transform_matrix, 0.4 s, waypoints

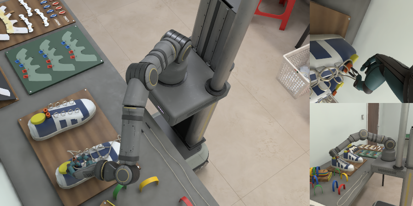R 572 154 960, 0 -95 -31, 99 5 -15, 6, tips 14 26 90, 15 53 92, 6 37 62. Base. Camera 720 670 2103, -37 -41 -83, -82 56 9
matrix: -0.153 0.988 0.001 0.572 0.307 0.049 -0.950 0.154 -0.939 -0.145 -0.311 0.960; gripper: 0.006; thumb: 0.014 0.026 0.090; index: 0.015 0.053 0.092; middle: 0.006 0.037 0.062
base: 0.000 0.000 0.000

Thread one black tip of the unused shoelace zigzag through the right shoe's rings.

matrix: -0.079 0.997 -0.005 0.555 0.492 0.035 -0.870 0.201 -0.867 -0.071 -0.493 0.980; index: 0.014 0.054 0.092
base: 0.000 0.001 0.000
